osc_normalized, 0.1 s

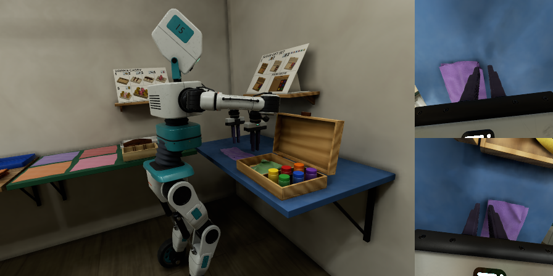R 458 -159 850, 0 5 -100, -99 14 0, 20. L 492 62 850, -1 -5 -100, 99 -15 0, 20. Base. Camera -398 -1081 1234, 49 84 -23, 85 -51 -8

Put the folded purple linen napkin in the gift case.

[-0.008, 0.011, 0.009, -0.001, -0.001, 0.050, 0.63, -0.003, 0.020, 0.020, -0.002, -0.003, -0.014, 0.64, 0.000, 0.000, 0.000]
